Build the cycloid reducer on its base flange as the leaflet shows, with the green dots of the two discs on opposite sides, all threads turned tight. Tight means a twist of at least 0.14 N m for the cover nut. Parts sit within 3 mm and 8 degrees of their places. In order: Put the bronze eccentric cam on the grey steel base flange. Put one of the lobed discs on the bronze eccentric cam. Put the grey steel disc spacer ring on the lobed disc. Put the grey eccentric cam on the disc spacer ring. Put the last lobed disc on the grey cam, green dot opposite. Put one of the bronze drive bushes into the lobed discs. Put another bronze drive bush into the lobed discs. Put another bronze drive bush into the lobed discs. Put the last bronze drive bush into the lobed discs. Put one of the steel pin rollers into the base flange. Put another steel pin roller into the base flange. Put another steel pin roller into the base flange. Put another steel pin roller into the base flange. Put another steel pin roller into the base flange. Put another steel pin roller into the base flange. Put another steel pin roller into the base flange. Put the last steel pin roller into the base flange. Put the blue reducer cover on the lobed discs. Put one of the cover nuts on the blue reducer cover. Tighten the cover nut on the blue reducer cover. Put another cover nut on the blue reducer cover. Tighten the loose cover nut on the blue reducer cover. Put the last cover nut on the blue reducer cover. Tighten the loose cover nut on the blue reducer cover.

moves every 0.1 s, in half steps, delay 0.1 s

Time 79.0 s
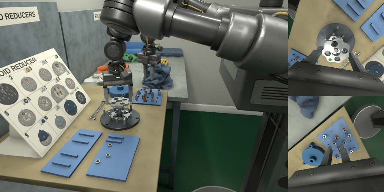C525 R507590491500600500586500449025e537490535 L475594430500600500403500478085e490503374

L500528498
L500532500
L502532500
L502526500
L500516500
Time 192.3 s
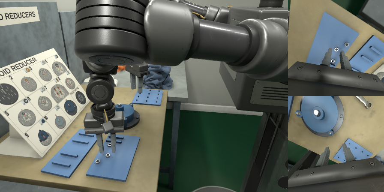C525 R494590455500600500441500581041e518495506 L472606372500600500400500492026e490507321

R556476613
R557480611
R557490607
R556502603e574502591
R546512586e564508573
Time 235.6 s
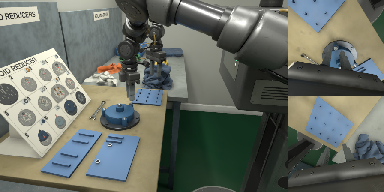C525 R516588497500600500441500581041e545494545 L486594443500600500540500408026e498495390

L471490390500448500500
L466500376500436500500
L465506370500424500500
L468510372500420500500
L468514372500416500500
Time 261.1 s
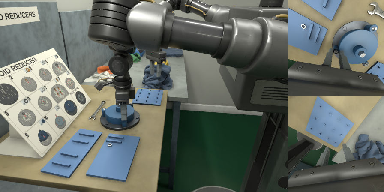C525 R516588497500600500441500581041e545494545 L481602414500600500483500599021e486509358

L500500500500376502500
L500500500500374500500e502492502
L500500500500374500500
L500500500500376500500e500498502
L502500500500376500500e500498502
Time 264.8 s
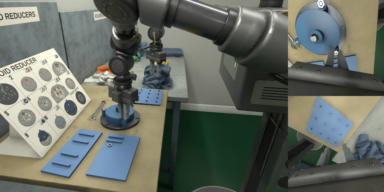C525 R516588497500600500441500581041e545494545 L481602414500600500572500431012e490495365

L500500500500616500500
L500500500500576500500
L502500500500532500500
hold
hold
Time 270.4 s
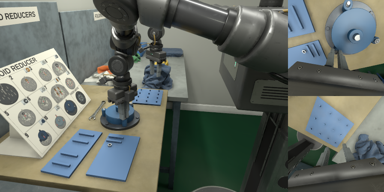C525 R516588497500600500441500581041e545494545 L481602414500600500572500569012e490496365

L502500498500624500500
L502500498500624500500e497504496
L502500498500624500500
L502500498500622500500e497506496
L500500498500624500500e500502498
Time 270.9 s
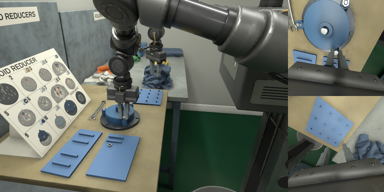C525 R516588497500600500441500581041e545494545 L481602414500600500595500468012e490495365

L500500498500622500500
L500500500500624500500
L500500500500614500500
L500500500500576500500
hold
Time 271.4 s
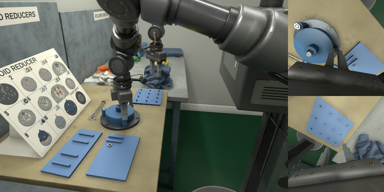C525 R516588497500600500441500581041e545494545 L481602414500600500518500402012e491493366

hold
hold
L500500500500500500510
L500500500500500500509
hold
hold
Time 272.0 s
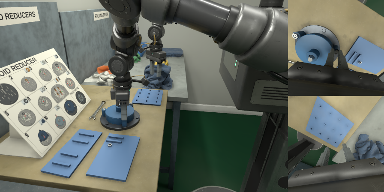C525 R516588497500600500441500581041e545494545 L481602414500600500504500400021e491492367

L500498498500474500500
L500496498500428500500
L500496500500392500500
L502498500500378500500
L502500500500376500500
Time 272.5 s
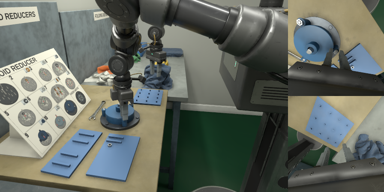C525 R516588497500600500441500581041e545494545 L481602414500600500545500411021e490494365

L500500500500376500500
L500500500500376500500e492522489
L500500500500376500500
L500500500500376500500
L500500500500374500500
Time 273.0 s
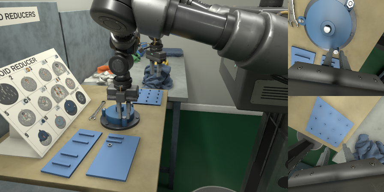C525 R516588497500600500441500581041e545494545 L481602414500600500600500498021e488501361

L500500500500374500500e494522491
L500500500500376500500
L500500500500376500500
L502500500500376500500
L502502500500376500500e498510498
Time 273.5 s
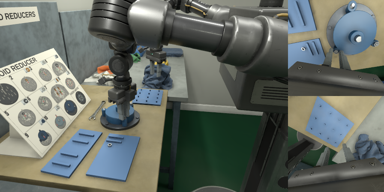C525 R516588497500600500441500581041e545494545 L481602414500600500548500588021e486507358

L500500500500374500500e501498504
L500500500500374500500
L500500500498374500500e500498502
L500500498500376500500e501498504
L500498500500376500500e500498502
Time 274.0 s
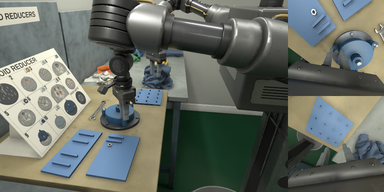C525 R516588497500600500441500581041e545494545 L481602414500600500444500583021e485509358

L502500500500378500500e500500500
L500502500500376500500e500504500
L500502500500376500500e501498504
L500500500500376500500e500500500
L500498500500402500479
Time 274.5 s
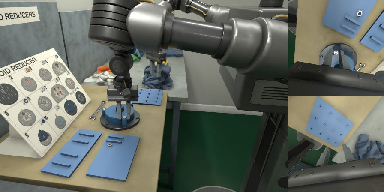C525 R516588497500600500441500581041e545494545 L481602414500600500401500489021e486509358

L502500498500448500500
L500500500
hold
hold
hold
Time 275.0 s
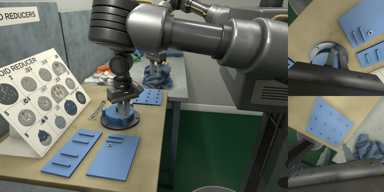C525 R516588497500600500441500581041e545494545 L481602414500600500416500446012e485510358

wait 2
L500500500500546500500
L500500500500590500500e506476507
L500500500500614500500
L500500500500616500500
L500500500500616500500
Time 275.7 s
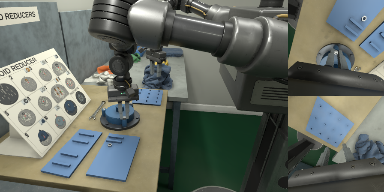C525 R516588497500600500441500581041e545494545 L481602414500600500400500494012e486506359

L502500500500616500500e506476511
L502500500500616500500
L502500500500616500500
L502500500500614500500e509474514
L502500500500616500500
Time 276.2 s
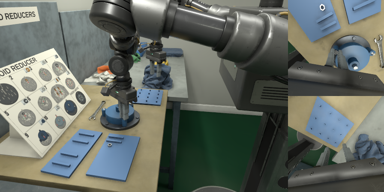C525 R516588497500600500441500581041e545494545 L481602414500600500442500582012e488501361

L502500500500616500500
L502500500500618500500
L502500500500616500500
L502500500500616500500e503494505
L502500500500616500500
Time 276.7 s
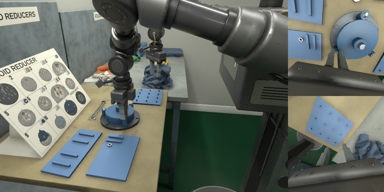C525 R516588497500600500441500581041e545494545 L481602414500600500539500592012e490495364

L502500498500616500500e498504498
L502500498500616500500
L502500498500616500500e497508496
L502500498500616500500
L502500498500614500500e497506496
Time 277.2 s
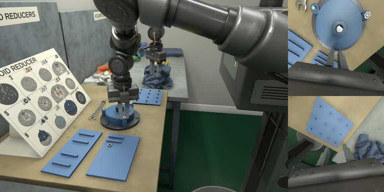C525 R516588497500600500441500581041e545494545 L481602414500600500599500514012e490495364

L502500498500616500500
L500500498500612500500e500500500
L500500498500582500500e497508496
L500500498500548500500
L500500498500530500500
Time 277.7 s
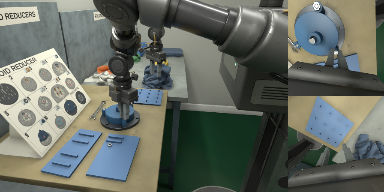C525 R516588497500600500441500581041e545494545 L481602414500600500571500429012e490496364

L500500498500526500500
L500500498500526500500
L500500498500526500500
L500500498500526500500
L500500498500526500500
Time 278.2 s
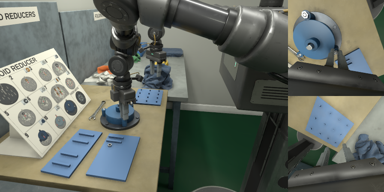C525 R516588497500600500441500581041e545494545 L481602414500600500551500414012e490495364

L500500498500526500500
L500500498500526500500
L500500498500520500500
L500500500500492500500
L500500500500486500500
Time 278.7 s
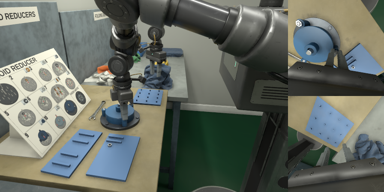C525 R516588497500600500441500581041e545494545 L481602414501600501532500405012e490494365

hold
hold
hold
L500500498500498500510
L500498498
L500488498498500502500
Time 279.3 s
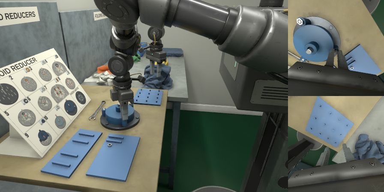C525 R516588497500600500441500581041e545494545 L481602414501600500538500407013e490495365

L500476500
L502462502500500500500
L499456496500496500504
L489462468500482500500
L479478437500466500500
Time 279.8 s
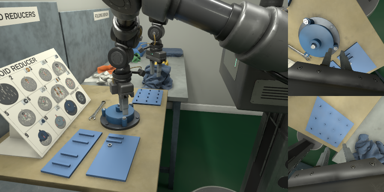C525 R516588497500600500441500581041e545494545 L481594413500600500539500408026e492490363

L470502412502448500500e488514413
L466524403500438500500e482540404
L468544403500432498500
L472554414500436500500
L481554439500450500500
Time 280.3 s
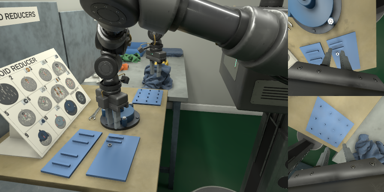C525 R516588496500600500441500581041e545494545 L473599391500600500579500438026e489494343

L488546462498468500500
L494528483498484500500
L497512495
hold
hold
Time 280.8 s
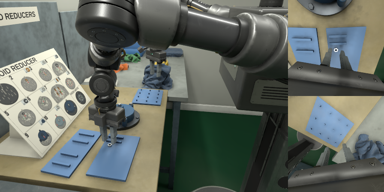C525 R516588497500600500441500581041e545494545 L471607384500600500590500456026e487502336

hold
L500506500
L500514500e496518493
L500520500e495526495
L500518500e496524491
L500514498
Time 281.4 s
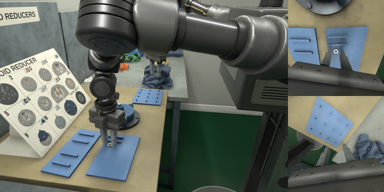C525 R516588497500600500441500581041e545494545 L471610384500600500589500455026e487505335

L502510500
hold
L500502502
hold
L500500500500500500474
hold
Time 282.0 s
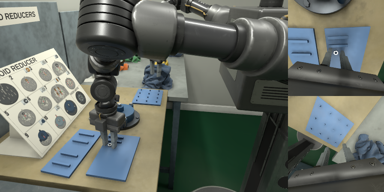C525 R516588497500600500441500581041e545494545 L471612384500600500589500455026e486508335

hold
hold
hold
hold
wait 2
L500490500
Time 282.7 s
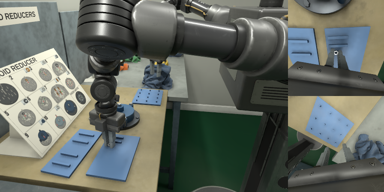C525 R516588497500600500441500581041e545494545 L471611384500600500589500455012e486508335

L500478500502496500500
L499472504502476500500
L496470511500452500500
L494472522498428500500
L492472530498414500500
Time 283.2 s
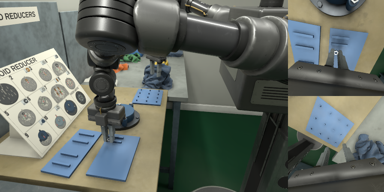C525 R516588497500600500441500581041e545494545 L471606385500600500597500476012e487506334

L492478532500406500500
L492482532500406500500
L492484530500404500500
L492486530500406500500e497504523
L492488530500404502500e497502527
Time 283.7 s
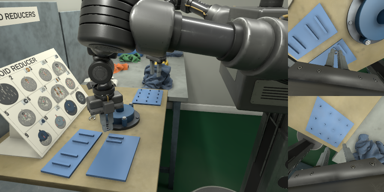C525 R516588497500600500441500581041e545494545 L468600393500600500584500555012e486507340

L492490530500404500500e499492535
L494492530500404500500e500492529
L493492528500404500500
L493492528500404500500e500498529
L492494528500404500500e501496533
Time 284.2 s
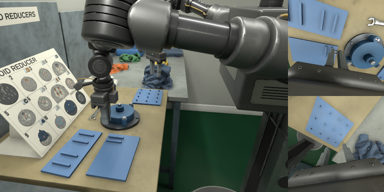C525 R516588497500600500441500581041e545494545 L467598401500600500514500599012e485507347

L492494530500404500500e501498533
L493494528500404500500e502494530
L493494528500406500500e502496530
L493494528500404500500e503496532
L493496528500404500500e502502530
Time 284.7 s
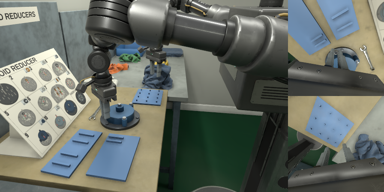C525 R516588497500600500441500581041e545494545 L465597408500600500436500576012e486505354

L492496528500404500500e503500532
L492496528500406500500e503502532
L492496530500404500500e503506532
L492498530500402500500e505502534
L492498530500404500500e505502536
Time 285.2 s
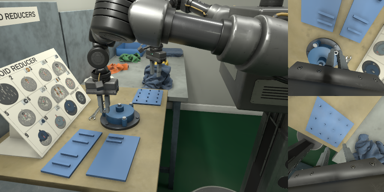C525 R516588497500600500441500581041e545494545 L463596416501600500400501502012e487506362

L492498530500404500500e507498533
L493498534500404500500e505510536
L491500535500404500500e508506537
L491500537500404500500e508510541
L490502539500406502500e509516543
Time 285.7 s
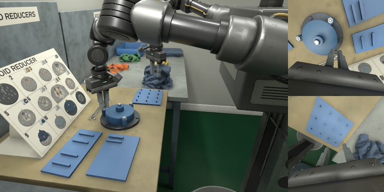C525 R516588497500600500441500581041e545494545 L460596424501600500432501427012e488507372

L490504541500408502500
L491506535500422500500
L493508526500440500500
L495506515500466500500
hold
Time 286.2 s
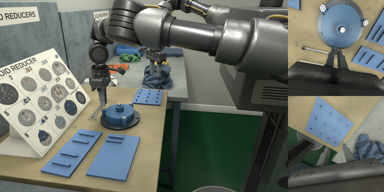C525 R516588497500600500441500581041e545494545 L458597433500600500492500400012e491513382

L500500500500498500500
hold
hold
L500508500
L500516500
L500518500
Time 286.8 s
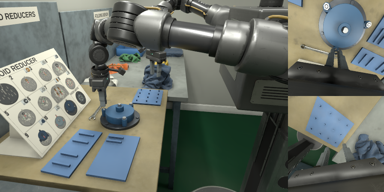C525 R516588497500600500441500581041e545494545 L458598433500600500495500400012e491514384

L498514498
L500510498
L500508500
hold
hold
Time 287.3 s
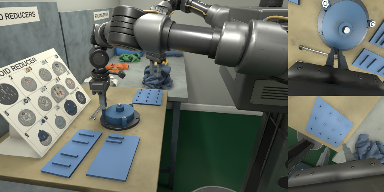C525 R516588497500600500441500581041e545494545 L458601433500600500494500400012e491516384

L500502500500546500500
L500502500500590500500
L500502500500614500500e505474505
L500502500500618500500
L500502500500616500500
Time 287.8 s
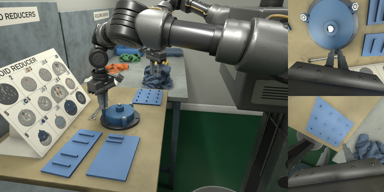C525 R516588497500600500441500581041e545494545 L458601433500600500439500421012e491513384

L500502500500616500500
L500502500500616500500
L500502500500618500500e502492502
L500502500500616500500
L500502500500616500500e500502500
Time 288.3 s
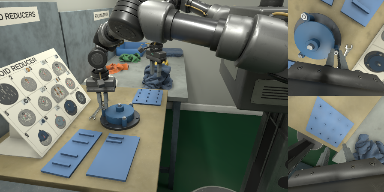C525 R516588497500600500441500581041e545494545 L458601433500600500401500511012e493508386

L500502500500618500500e500502500
L500502500500616500500e500502500
L500500500500616500500e500500498
L500500500500616500500e500502498
L500500500500616500500e500500498
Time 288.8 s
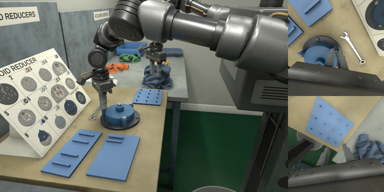C525 R516588497500600500441500581041e545494545 L458601433500600500458500591012e493508386

L500500500500616500500e500500498
L500500500500616500500e500500498
L500500500500618500500e500500498
L500500500500618500500e500498498
L500500498500614500500e500498500
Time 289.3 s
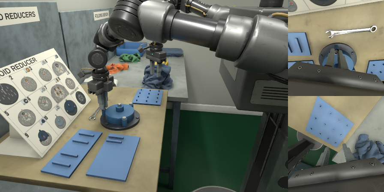C525 R516588497500600500441500581041e545494545 L458601433500600500556500583012e493508386

L500500498500616500500e500498498
L500500498500616500500e500500500
L500498500500618500500e500500498
L500498500500618500500e500500498
L500498500500616500500e500498500
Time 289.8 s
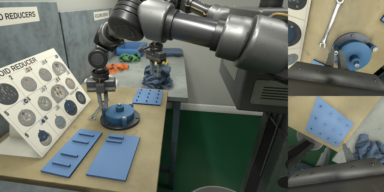C525 R516588497500600500441500581041e545494545 L458601433500600500600500495012e493508386

L500498500500614500500e500498500
L500498500500616500500
L500496500500610500500
L500496498500572500500
hold
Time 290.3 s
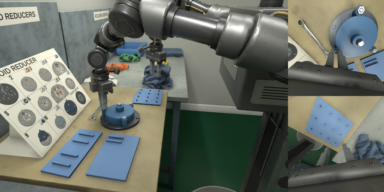C525 R516588497500600500441500581041e545494545 L458601433500600500552500415012e493506386

hold
L500496498500500500500
hold
hold
L500500500
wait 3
L500500500500500500510
L500500500500500500509
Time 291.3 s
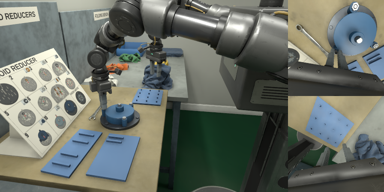C525 R516588497500600500441500581041e545494545 L458601433500600500547500412012e494505387

hold
L502500500
L502498500500482500500
L500498498500438500500
L500498498500398500500
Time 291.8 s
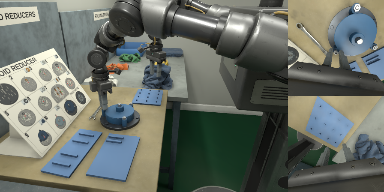C525 R516588497500600500441500581041e545494545 L458601433500600500556500417021e494505387

L500500498500380500500
L500500500500376500500
L500502500500376500500
L500502500500376500500
L502502500500376500500e498518500
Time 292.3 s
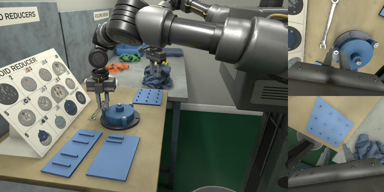C525 R516588497500600500441500581041e545494545 L458601433500600500600500507021e492511385

L502500500500378500500e500506502
L500498500500376500500e500502502
L500498500500376500500e500502502
L500502500500376500500e501504504
L500502500500376500500e500502502
